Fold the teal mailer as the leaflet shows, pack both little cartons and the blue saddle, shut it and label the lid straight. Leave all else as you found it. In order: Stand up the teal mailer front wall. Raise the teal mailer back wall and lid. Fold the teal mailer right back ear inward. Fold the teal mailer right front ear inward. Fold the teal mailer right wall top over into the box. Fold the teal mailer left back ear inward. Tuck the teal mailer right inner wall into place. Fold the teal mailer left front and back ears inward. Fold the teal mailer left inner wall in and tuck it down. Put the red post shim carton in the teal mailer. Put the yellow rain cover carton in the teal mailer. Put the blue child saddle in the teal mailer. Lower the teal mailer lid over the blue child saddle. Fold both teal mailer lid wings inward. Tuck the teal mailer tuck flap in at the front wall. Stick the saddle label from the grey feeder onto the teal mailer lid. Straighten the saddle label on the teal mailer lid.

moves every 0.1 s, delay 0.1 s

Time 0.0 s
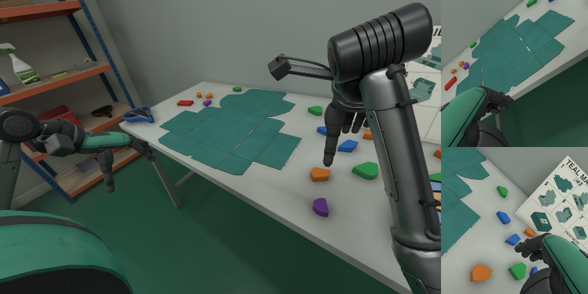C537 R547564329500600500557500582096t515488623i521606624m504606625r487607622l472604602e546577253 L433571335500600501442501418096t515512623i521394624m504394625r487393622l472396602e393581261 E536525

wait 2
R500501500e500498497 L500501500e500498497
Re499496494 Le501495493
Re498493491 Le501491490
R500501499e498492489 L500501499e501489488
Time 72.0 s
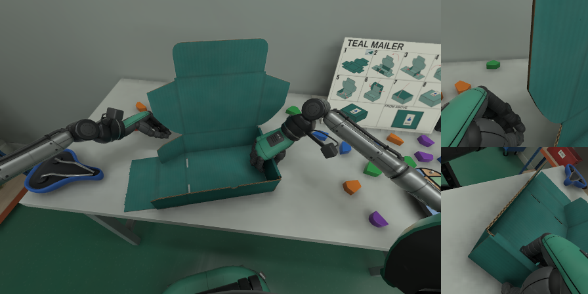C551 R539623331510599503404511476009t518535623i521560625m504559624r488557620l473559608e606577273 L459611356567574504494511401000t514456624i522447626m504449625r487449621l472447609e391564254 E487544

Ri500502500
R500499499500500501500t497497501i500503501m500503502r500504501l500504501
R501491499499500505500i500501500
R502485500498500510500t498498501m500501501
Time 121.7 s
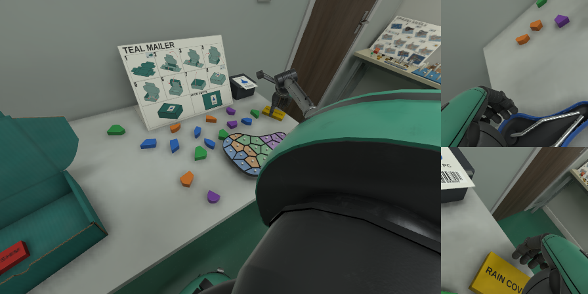C546 R574624435500600500552500586074t515502624i521591625m504591625r487592621l472593608e571569329 L317606202500600500557500418066t515493624i521413626m504413625r488412622l473411609e406552151 E452542

R500506500
R500502500
hold
hold
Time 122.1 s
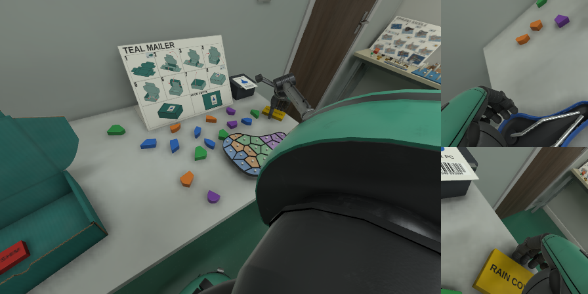C546 R574627435500600500552500586074t515502624i521591625m504591625r487592621l472593608e570570329 L317606202500600500557500418066t515493624i521413626m504413625r488412622l473411609e406552151 E452542

hold
Rt500506500i500494500m500495500r500495500l500496501
hold
Rt500506500i500494500m500495500r500495500l500496501
Rt500505500i500494500m500495500r500495500l500493500
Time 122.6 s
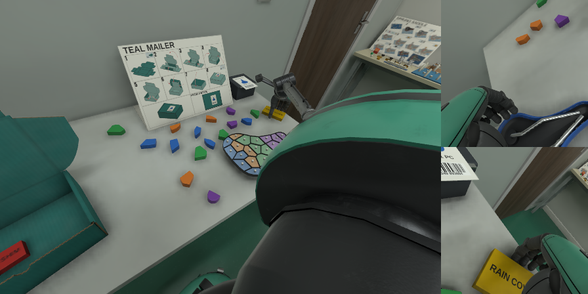C546 R574626435500600500552500586064t515507624i521586625m504587625r487587621l473589609e570570329 L317606202500600500557500418066t515493624i521413626m504413625r488412622l473411609e406552151 E452542

Rt500505500i500494500m500495500r500495500
Rt500505500i500495500m500495500r500495500l500495500
Rt500499500i500500501m500495500r500495500l500494500
Ri500501500m500495500r500495500l500494500
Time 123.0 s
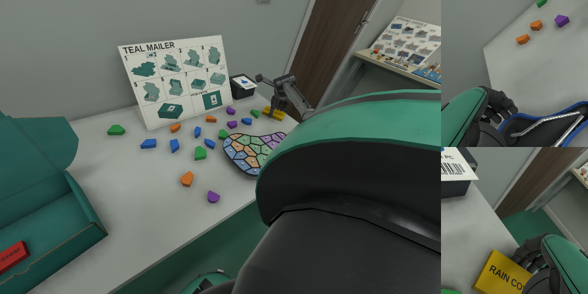C546 R574626435500600500552500586056t515511624i521581625m504581625r487582622l473582609e570570329 L317606202500600500557500418066t515493624i521413626m504413625r488412622l473411609e406552151 E452542

Rt500505500i500498500m500501500r501500500l500498500
Rt500511500i500495500m500501500r501500500
Ri500496500
Ri500496500m500498500r500499500l500499500
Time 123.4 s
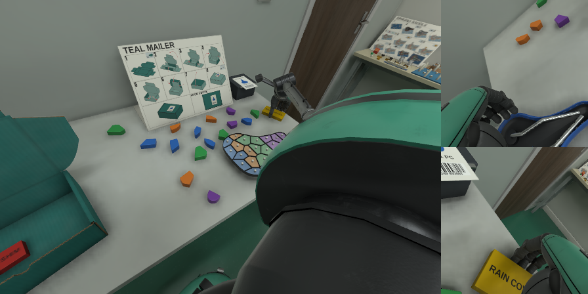C546 R574626435500600500552500586054t515512624i521581626m504581625r488581622l473578609e570570329 L317606202500600500557500418066t515493624i521413626m504413625r488412622l473411609e406552151 E452542

Rt500507499i500495499
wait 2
R500475500
R499450498e517485499
R491439491500497500500
R480447482500493500500
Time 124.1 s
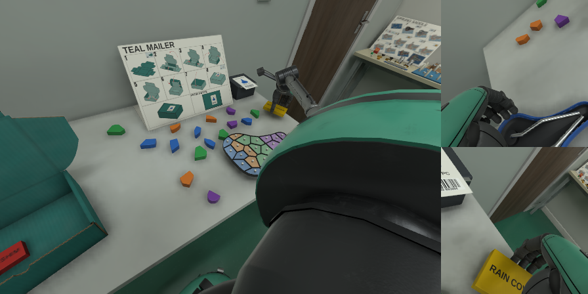C546 R574617434500600500552500586054t515511624i521580625m504581625r488581622l473577609e573567328 L317606202500600500557500418066t515493624i521413626m504413625r488412622l473411609e406552150 E452542

R466465472500489500500
R456482465500486500500
R452494460499485500500
R451497459499484500500
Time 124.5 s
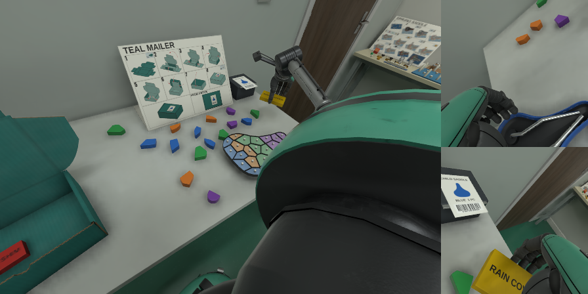C546 R561602424500600501539499592054t515511624i521580625m504581625r488581622l473577609e581569322 L317606202500600500557500418066t515493624i521413626m504413625r488412622l473411609e406552151 E452542

R450499458499484500500
R449499459500484500500e505511485
R449499459500484500500e504508488
R449499459499484500500e502506491
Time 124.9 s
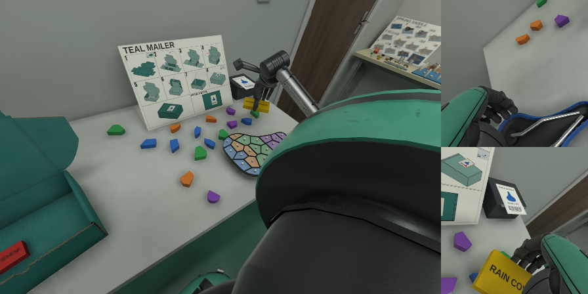C546 R541601407501600501518499598054t515511624i521580625m504581625r488581622l473577609e583576315 L317606202500600500557500418066t515493624i521413626m504413625r488412622l473411609e406552151 E452542

R450500458499484501500e500505494
R449500459499484501500
R449500459499484500500
R449498459499484500500
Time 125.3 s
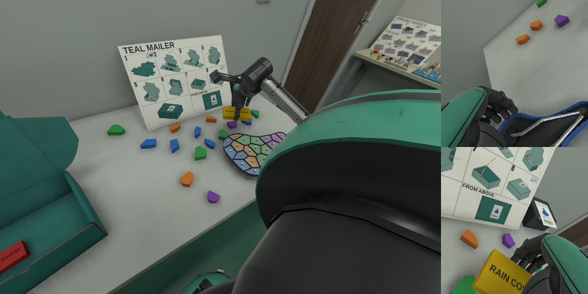C546 R520601390500600501495499600054t515511624i521580625m504581625r488581622l473577609e583578312 L317606202500600500557500418066t515493624i521413626m504413625r488412622l473411609e406552151 E452542

R449498458499484501500
R450499458500484501500
R450499458500485500500
R450498458499485500500t499508500i500496500m501498499r499499500
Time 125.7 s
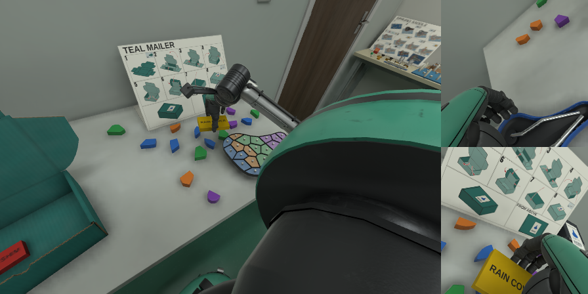C546 R502600374500600500476500597054t515511624i521580625m504581625r488581622l473577609e580578315 L317606202500600500557500418066t515493624i521413626m504413625r488412622l473411609e406552151 E452542

R451497458499486501500
R451498457500486501500
R451498457500486501500
R452498457499486501500
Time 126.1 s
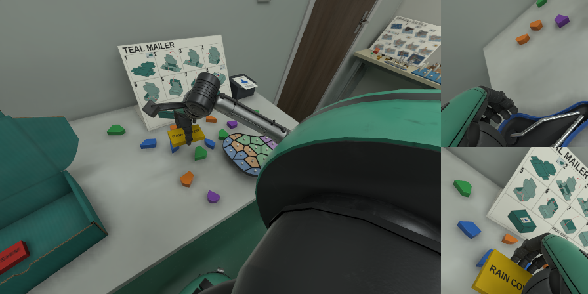C546 R479599354501600500454500589054t515512624i521580625m505581625r487581622l473577609e570579321 L317606202500600500557500418066t515493624i521413626m504413625r488412622l473411609e406552151 E452542

R452497457499487501500
R452497456499487500500
R452498457500487500500
R456498460500487501500
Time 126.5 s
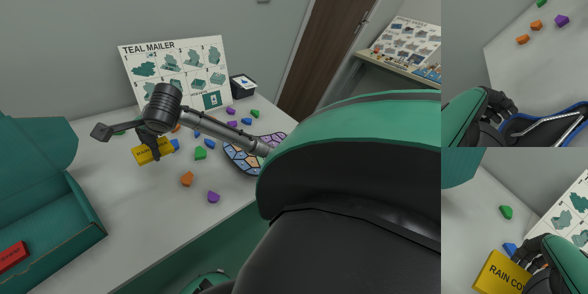C546 R459599336501600500438500578054t515512624i521580625m505581625r487581622l473577609e552586324 L317606202500600500557500418066t515493624i521413626m504413625r488412622l473411609e406552151 E452542

R472498474500492501500
hold
hold
R502500501
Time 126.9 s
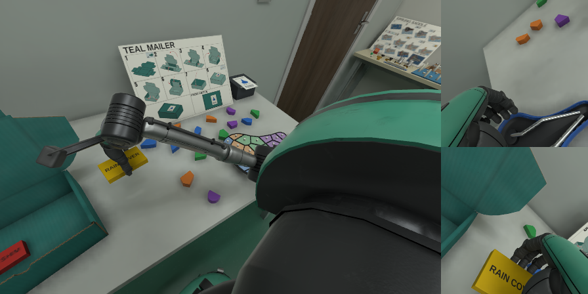C546 R447598325500600501429500570054t515512624i521580625m505581625r487581622l473577609e539588323 L317607202500600500557500418066t515493624i521413626m504413625r488412622l473411609e406552151 E452542

hold
hold
E507500
E529501
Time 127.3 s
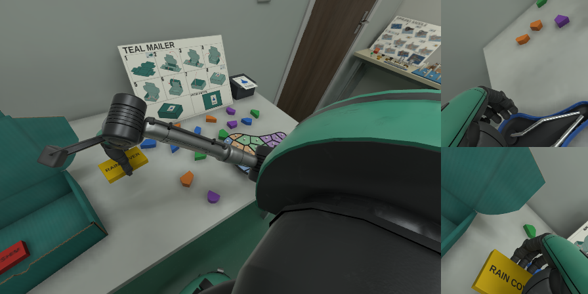C546 R447598325500600500429500570054t515512624i521580625m505581625r487581622l473577609e539588322 L317606202500600500557500418066t515493624i521413626m504413625r488412622l473411609e406552151 E452542

E560501
E595502
E623502
E641502
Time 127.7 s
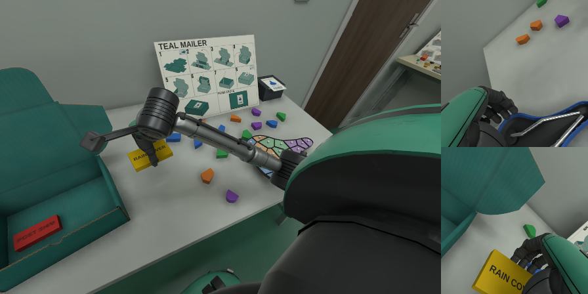C547 R466598333500600500444500583054t515512624i521580625m505581625r487581622l473577609e556588313 L314606239500600500540500408066t515493624i521413626m504413625r488412622l473411609e392551171 E463542

E645502
E636502
E613502
E580502
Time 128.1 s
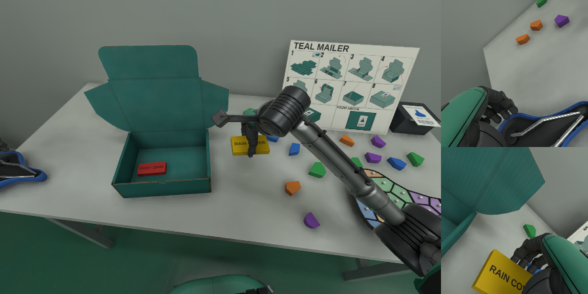C550 R527597336500600500499500600054t515512624i521580625m505581625r487581622l473577609e591588269 L349606341500600500482500402066t515493624i521413626m504413625r488412622l473411609e376551242 E497543

hold
hold
Rt501508499m499498500r501499500
hold
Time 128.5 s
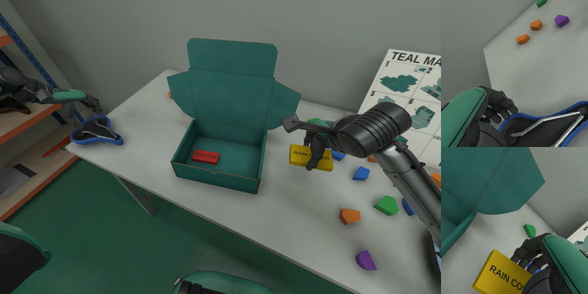C550 R554597325500600500526500597054t515512624i521580625m505581625r487581622l473577609e598587244 L383605378500600500457500410066t515493624i521413626m504413625r488412622l473411609e382551275 E513543

hold
hold
hold
R475498508
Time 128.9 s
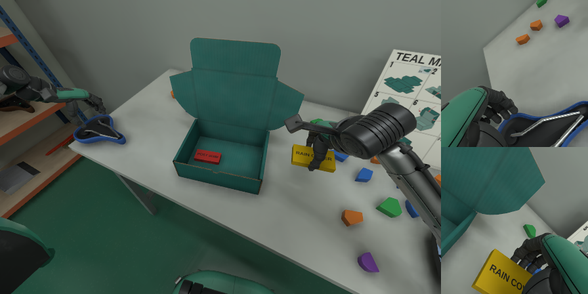C550 R554597325500600500527500596054t516512624i521581625m504581625r488581622l473577609e598587243 L384605379500600500456500410066t515493624i521413626m504413625r488412622l473411609e383551275 E513543

R449497515
R435495519500499500500
R435496519
R436496518e458491539
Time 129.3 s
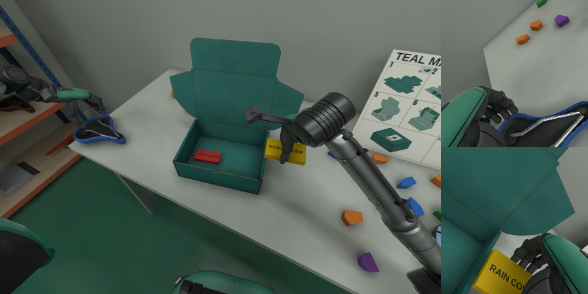C550 R534596331500600500526500597054t516512624i521581625m504581625r488581622l473577609e586589255 L384606378500600500456500410066t515493624i521413626m504413625r488412622l473411609e383551275 E513543

R439498517500500501500e470480540
R450511516e480481529
R464529514e484494513
R481543510e491506497
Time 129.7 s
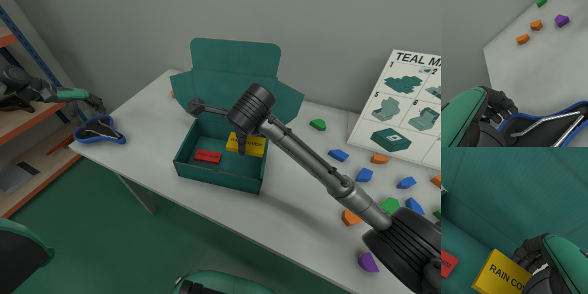C550 R511599338501600500526500596054t516512624i521581625m504581625r488581622l473577609e572583270 L384606379500600500456500410066t515493624i521413626m504413625r488412622l473411609e383551275 E513543

R495549506
R502545504
R503537502
R501528501
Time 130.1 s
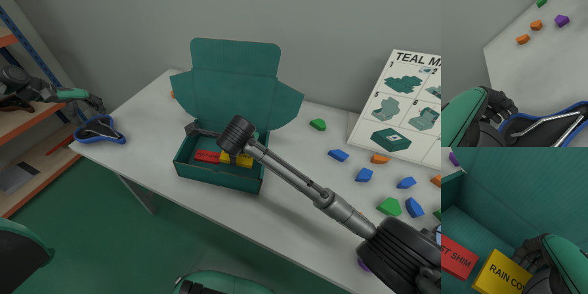C550 R508615340500600500526500597054t516512624i521581625m504581625r488581622l473577609e570586267 L384605378500600500456500410066t515493624i521413626m504413625r488412622l473411609e383551275 E513543

R501522500500500500500t499507500
R501513499
R501504500t499506500i500497500m500499500
Rt500502500i500499500r500499500
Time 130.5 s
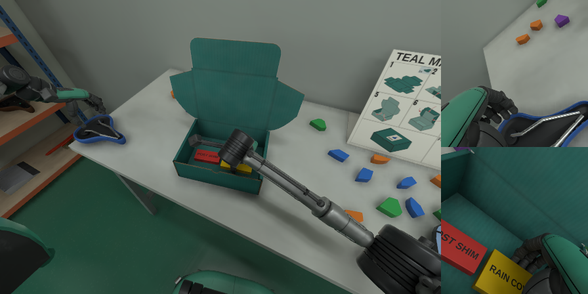C550 R508625340500600500526500597054t515512624i521580625m504581625r488581622l473577609e570589265 L384606378500600500456500410066t515493624i521413626m504413625r488412622l473411609e383551275 E513543

Rt501500500i500501500m500501500r500501500l500501500
Rt501499500i500501500r500502500l500502500
Rt500498500i500502500m500502500r500503500l500503500
Rt500498500i500503500m500503500r500503500l500503500
Rt500495500i500506500m500506500r500506500l500507500
Rl500511500
hold
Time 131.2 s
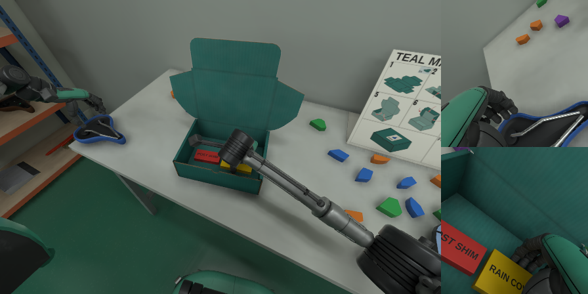C550 R508625340500600500526500597062t515508624i521585626m504585625r488586622l473583609e570589265 L384606379500600500456500410066t515493624i521413626m504413625r488412622l473411609e383551275 E513543

hold
hold
Rl500499500
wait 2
R499478497l500501500 L499507499
R499457495e502490511 L497514498500498500500
